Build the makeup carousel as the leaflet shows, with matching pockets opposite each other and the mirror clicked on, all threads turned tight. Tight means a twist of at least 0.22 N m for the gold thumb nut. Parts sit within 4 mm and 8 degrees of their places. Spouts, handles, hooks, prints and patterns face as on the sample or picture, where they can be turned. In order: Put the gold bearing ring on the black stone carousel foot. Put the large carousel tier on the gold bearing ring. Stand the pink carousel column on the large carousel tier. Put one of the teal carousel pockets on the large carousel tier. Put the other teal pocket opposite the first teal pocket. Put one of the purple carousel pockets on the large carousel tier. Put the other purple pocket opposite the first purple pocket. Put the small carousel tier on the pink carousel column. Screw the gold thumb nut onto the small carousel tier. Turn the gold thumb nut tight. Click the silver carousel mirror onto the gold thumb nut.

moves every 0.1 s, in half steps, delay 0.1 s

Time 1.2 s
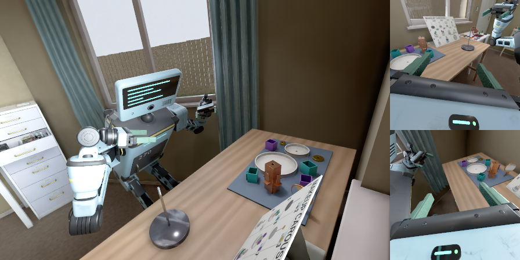C524 R443574410579535550555494417110e383626360 L504594503494512401402516508110e481649596

hold
B504499495
B512497482
B524494464
B535490449
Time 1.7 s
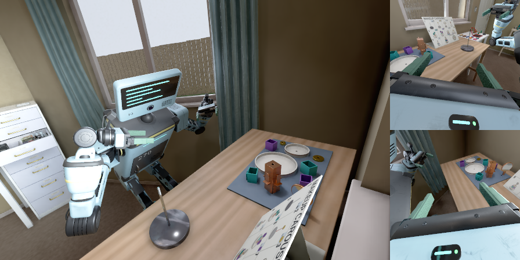C524 R441574404582535545550493414110e378626356 L507594493489512401402517513110e489649587

B543487439
B546486434
B544487435
B540488441
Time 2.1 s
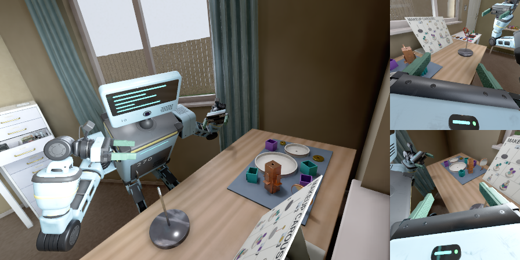C524 R433574378589535529533494406110e362626344 L514594454470512405407516532110e513649550

B532491452
B521494468
B509497486
hold
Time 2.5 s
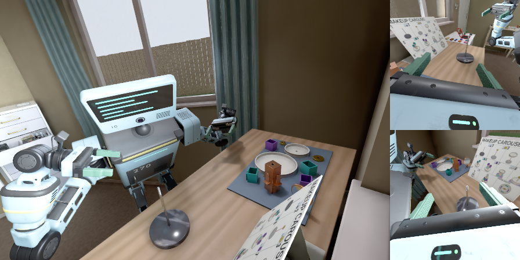C524 R425575365592535520523494403110e351626339 L514594432460513409410516541110e524649528

hold
hold
hold
hold
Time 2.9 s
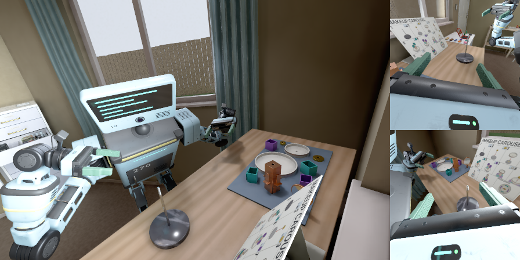C524 R425574366591535520524494403110e351626339 L514594433461512409410516541110e523649529

hold
hold
R500494500e488490501 L500494500
R498482501e475474506 L498482501e501488494
R497468502e469458508 L500468503e500478493
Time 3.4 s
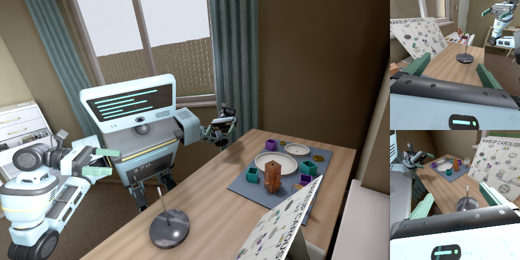C524 R425572366591535520524494403110e349624339 L514592433461512409410516541110e524647528

R500458503e470448509 L500458503499500498500e503466493
R501450502499500498500e476442507 L500450500e508456494
R500446500e480440507 L500448500e509452496
R499452498e483448507 L500454500e503456498
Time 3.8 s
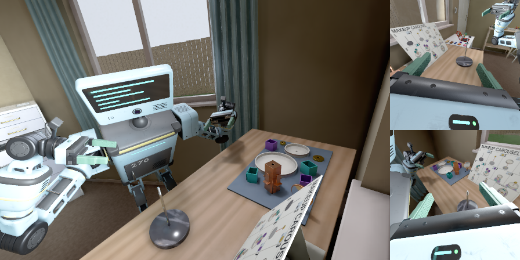C524 R425562367592535520524493403110e344611341 L514582433461512409410517541110e525638527

R499460498e484454509 L500458500e500460497
R500460500e486454508 L500458500e500462497
R500458500e489454505 L500458500e502460499
R500458500e489454505 L500458500e502460499
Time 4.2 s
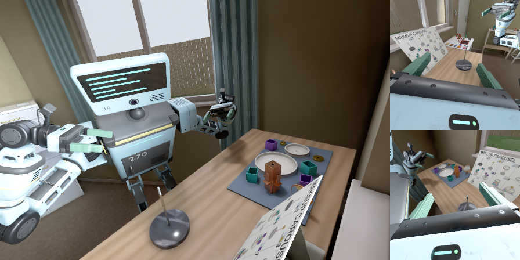C524 R425553367592535520524493403110e341601343 L513572433461512409410517541110e525630527

R500456500e489450505 L502456499e503458498
R500458500e489452505 L500458500e502460499
R502458499e491454504 L500458500e502460499
R502460499e492454506 L500460500e500462497
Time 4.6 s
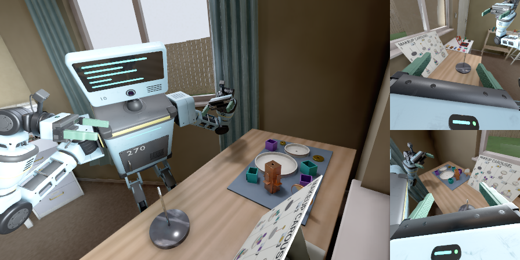C524 R425543366592535520524493403110e339591344 L514563433461512409410517541110e526621526

R500458500e489454505 L502458499e500462497
R499460498e486454508 L502460499e499462496
R500468497e483458510 L500466500e493468497
R500482497501500502500e483470510 L499480498501500502500e490480497
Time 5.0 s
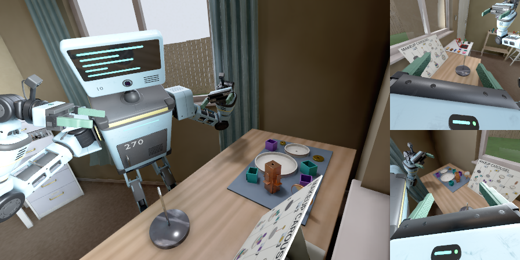C524 R425535366592535520524493403110e336581345 L514555433461512409410517541110e526613525

R502494499e489484505 L500494497
hold
hold
hold
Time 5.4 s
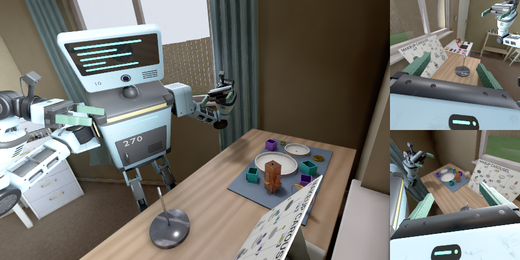C524 R425535366591535520524494403110e334580346 L514554433461512409410516541110e525612525

hold
R484488499500504500500 L520508500501494502460
R469478498500506500500 L542518500505486504460
R452466498500508500500 L564530501509478506462
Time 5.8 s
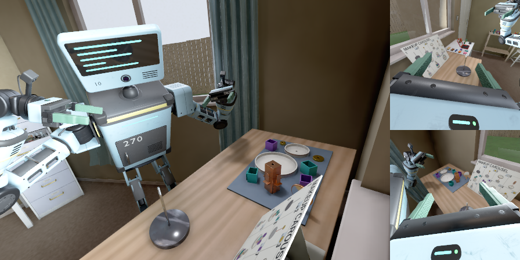C524 R422532366592535518522494403110e332578347 L518556433465513407408514537091e524613526

R438456495500512500500 L582538498512472506500
R428450495500514500500 L592542498513468508500
R425448495500514500500 L598544499514466510500
R429450494500514500500 L599546500514466510500
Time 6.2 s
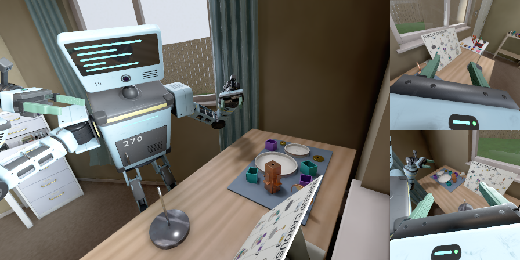C524 R408522365593535509512494401110e322571350 L537565432485521403402506517068e521613530

R438456495500512500500 L599546500513466508500
R453468497500508500500 L597546502513466508500
R469478498500506500500 L597546502513466508500
R484488499 L597546502513466508500
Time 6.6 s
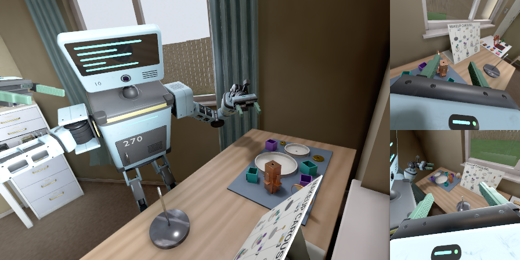C524 R397515364594535502505494400110e317566353 L558576433507530405400499492068e521611532

L597546502514466510500
L597546502514466510500
L597546504513466508500
L597546504513466508500
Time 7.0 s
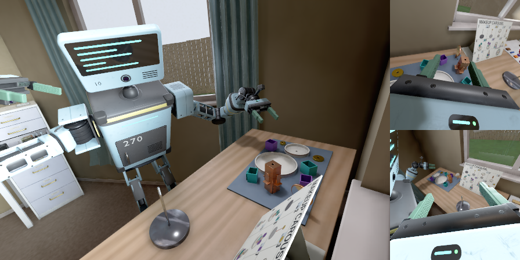C524 R396514364594535502505494400110e316566353 L579586433528541413406495468068e525606533

L596546503511466509500
L596546503511466509500
L595546506514466510500
L594546504514466510500
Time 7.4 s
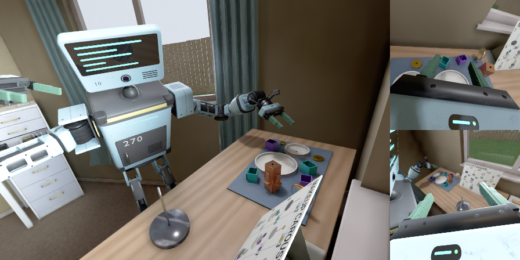C524 R397514364594535502505494400110e316566353 L599596434544552427417493445068e531599530

L594546504513466508500
L594546504513466508500e538462463
L593546507513466508500e535474450
L592544508511466509500e531492436
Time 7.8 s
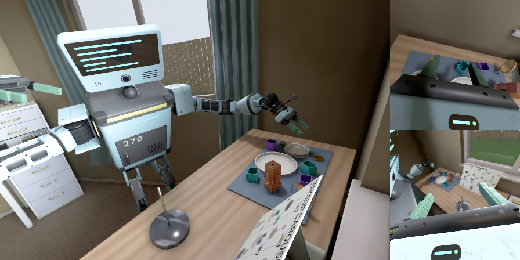C524 R397514364594535502505494400110e316566353 L620606436557561446434495425068e539591522

L586542507511468509500e526508423
L580546504510470507500
L571552503510474507500
L546550502508482504500
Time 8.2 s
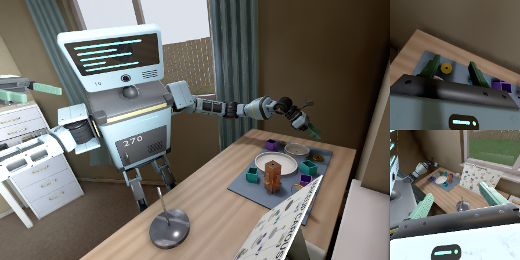C524 R397514364594535502505494400110e316566353 L637617438563569464452498412068e543593505

L520540498
L506524498
hold
hold
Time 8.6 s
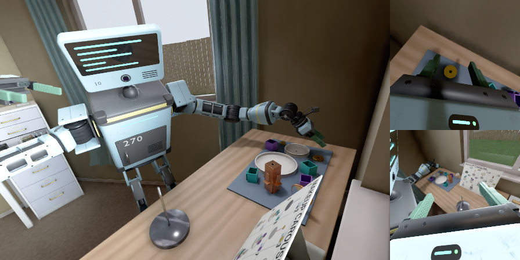C524 R397514364594535502505494400110e316566353 L640623438564570467455500411068e543595502

L499500498
hold
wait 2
L498518501
L498538501501498502500
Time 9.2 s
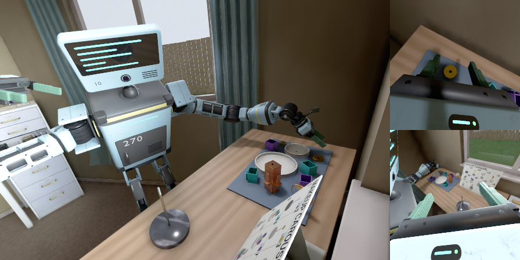C524 R397514364594535502505494400110e316566353 L639624438564569467455500411068e543596502

R500500500 L496556501
L496564501
L497568502
L498562501
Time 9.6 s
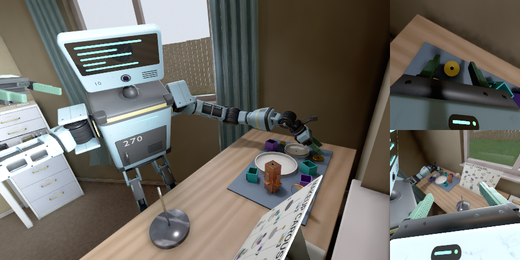C524 R397514364594535502505494400110e316566353 L639637438564570468455500410068e541600501

L498550501
L500538500
L500520500
hold
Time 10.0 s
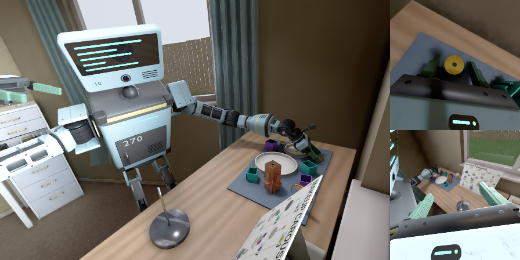C524 R397514364594535502505494400110e316566353 L639645438564570468455500410068e540603499

hold
L500500500500500500495
hold
L500500500500500500495
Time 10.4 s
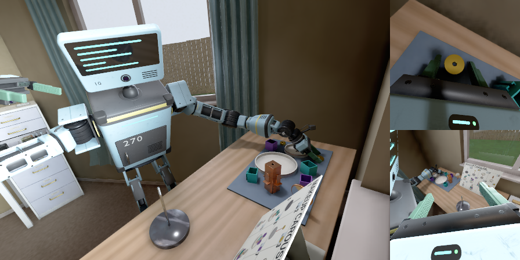C524 R396514364594535502505494400110e316566353 L639645438564570468455500410063e540603499

hold
L500500500500500500495
hold
L500500500500500500495
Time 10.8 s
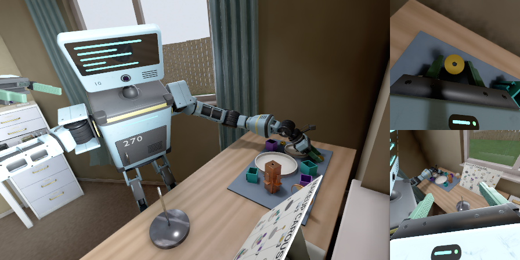C524 R396514364594535502505494400110e316566353 L639645438564570468455500410054e540603499

hold
L500500500500500500495
hold
L500500500500500500495
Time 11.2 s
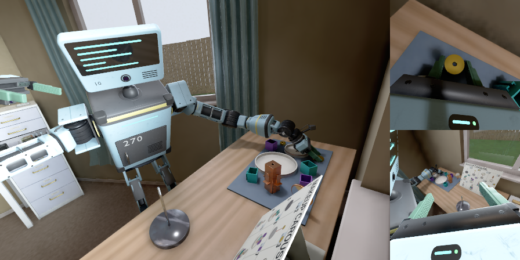C524 R397514364594535502505494400110e316566353 L638645438564570468455500410046e540603499

hold
L500500500500500500495
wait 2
L500478500
L496454498500502500500
R498500501 L481434491500506500500
L460428482500510500500
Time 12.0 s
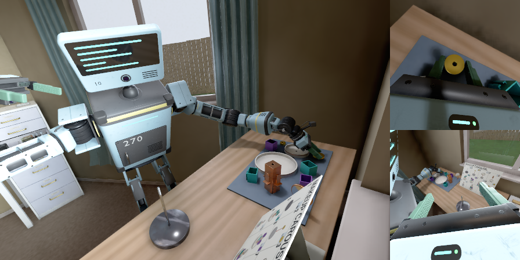C524 R397514364594535502505494400110e316566353 L637637437563570467454500411046e541600502

L435432471498514501500
L419444462498518501500
L412452457500520500500e496492535
L410454456500522500500e495492528
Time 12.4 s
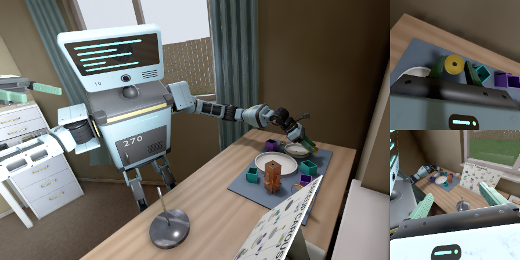C524 R396514364594535502505494400110e316566353 L621624430559570460444500417046e540597511

L408454458501522502500
L408456458501522502500
L407460456498522501500
L407462456498522501500
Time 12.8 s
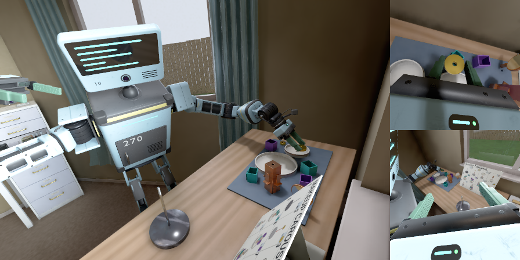C524 R396514364594535502505494400110e316566353 L602615421552570451431500427046e540594515

L404466456500522500500
L404470456500522500500
L402472457500524500500
L402474457500524500500
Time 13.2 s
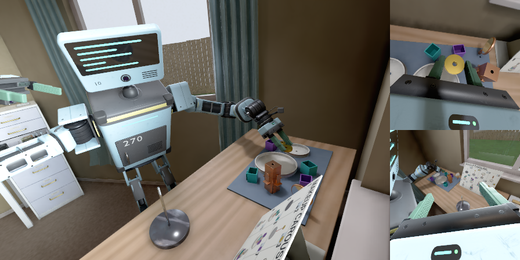C524 R396514364594535502505494400110e316566353 L581608412543570443420500439046e541594514

L401480455498522501500
L401482455500522503500
L401482455501524502500
L401482455500524500500
